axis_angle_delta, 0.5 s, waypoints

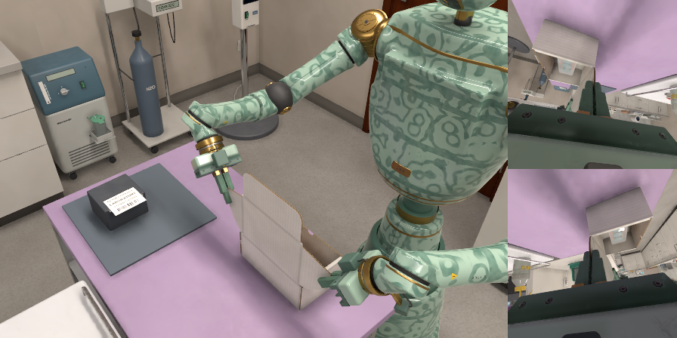R 585 -175 155, 10 70 -70, -99 14 -1, 2. L 578 147 156, 13 -70 -70, 99 17 1, 2. Base. Camera 1050 523 911, -48 -62 -62, -79 62 -1

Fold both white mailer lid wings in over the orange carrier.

right position: -2.7 1.1 -0.2; rotation: 0.01 -0.04 -1.00 25.7; gripper: 0.0
left position: -2.7 -1.1 -0.2; rotation: -0.03 -0.02 1.00 25.3; gripper: 0.0
